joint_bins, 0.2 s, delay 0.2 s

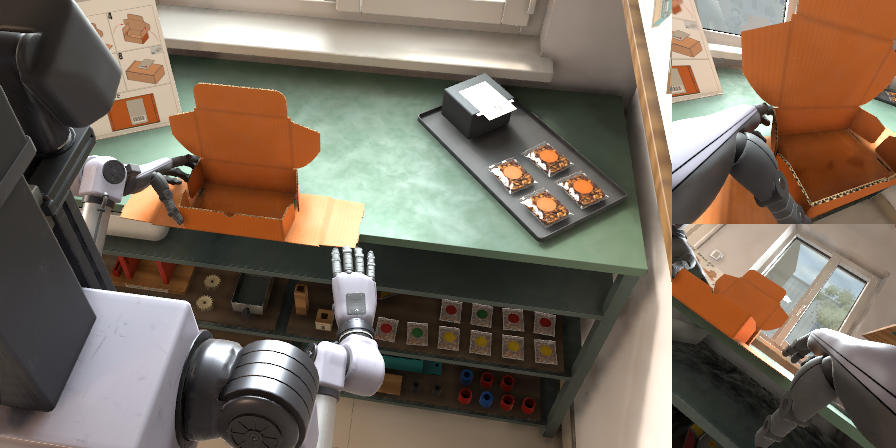R joints -20 5 121 38 -17 -33, 479 -233 799, 75 16 -64, 63 14 76, 96, tips 15 -12 123, 26 106 124, 5 106 125, -16 106 122, -40 101 103. L joints 26 -3 91 33 -77 20, 622 107 836, -4 -70 -71, -100 2 4, 96, tips 12 20 118, 29 -136 104, 5 -135 114, -16 -107 120, -41 -108 99. Torso joints 357. Base. Camera -281 -364 1866, 64 12 -76, 16 -99 -2

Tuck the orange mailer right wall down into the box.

132 112 121 81 109 157 255 128 128 128 128 128 128 128 128 128 128 128 128 128 128 128 128 128 128 128 128 128 255 128 128 128 128 128 128 128 128 128 128 128 128 128 128 128 128 128 128 128
